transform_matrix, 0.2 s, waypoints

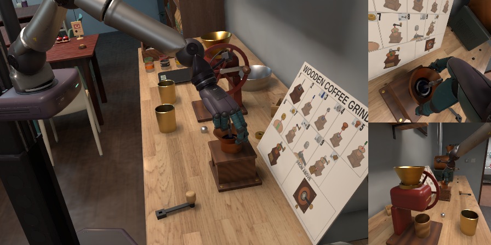R 709 -200 1051, 1 4 -100, 68 -73 -2, 84, tips 14 -3 125, 25 99 125, 5 92 126, -10 40 58, -21 38 54. Base. Camera 771 -1069 1555, -18 87 -47, 98 14 -12
matrix: 0.734 0.679 0.014 0.709 0.678 -0.734 0.044 -0.200 0.040 -0.022 -0.999 1.051; gripper: 0.084; thumb: 0.014 -0.003 0.125; index: 0.025 0.099 0.125; middle: 0.005 0.092 0.126; ring: -0.010 0.040 0.058; little: -0.021 0.038 0.054
base: 0.000 0.000 0.000

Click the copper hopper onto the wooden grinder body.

matrix: 0.733 0.680 0.012 0.708 0.679 -0.733 0.044 -0.199 0.039 -0.025 -0.999 1.051; gripper: 0.096; thumb: 0.015 -0.011 0.123; index: 0.024 0.105 0.124; middle: 0.006 0.109 0.125; ring: -0.010 0.040 0.061; little: -0.021 0.038 0.055
